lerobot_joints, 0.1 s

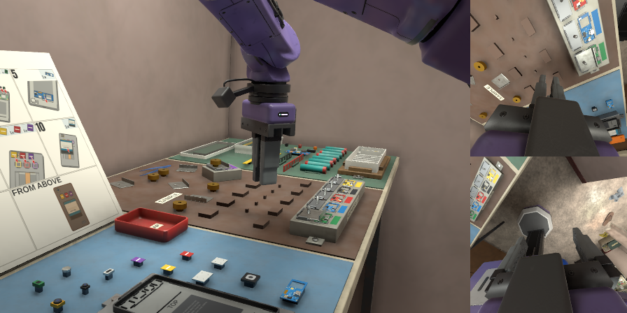R joints 151 68 69 122 1 -139 109, 338 -257 308, 0 0 -100, 0 -100 0, 94. L joints 123 44 52 109 -47 -84 -18, 479 189 75, 0 -1 -100, -99 11 0, 13. Torso joints 687. Base. Camera -70 591 252, 83 -52 -21, -52 -85 3
{"right_j1.pos": 150.7, "right_j2.pos": 67.7, "right_j3.pos": 69.1, "right_j4.pos": 121.9, "right_j5.pos": 1.3, "right_j6.pos": -138.9, "right_j7.pos": 109.4, "right_grip.pos": 100, "left_j1.pos": 122.7, "left_j2.pos": 43.9, "left_j3.pos": 52.3, "left_j4.pos": 108.7, "left_j5.pos": -47.1, "left_j6.pos": -83.6, "left_j7.pos": -18.4, "left_grip.pos": 14, "t1.pos": 687.3, "forward.pos": 0.0, "left.pos": 0.0, "turn_left.pos": 0.0}

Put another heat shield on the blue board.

{"right_j1.pos": 150.8, "right_j2.pos": 67.6, "right_j3.pos": 69.1, "right_j4.pos": 121.8, "right_j5.pos": 1.5, "right_j6.pos": -139.0, "right_j7.pos": 109.5, "right_grip.pos": 100, "left_j1.pos": 114.1, "left_j2.pos": 42.8, "left_j3.pos": 58.9, "left_j4.pos": 93.2, "left_j5.pos": -46.4, "left_j6.pos": -89.8, "left_j7.pos": -54.1, "left_grip.pos": 14, "t1.pos": 686.6, "forward.pos": -0.1, "left.pos": 0.0, "turn_left.pos": 0.0}
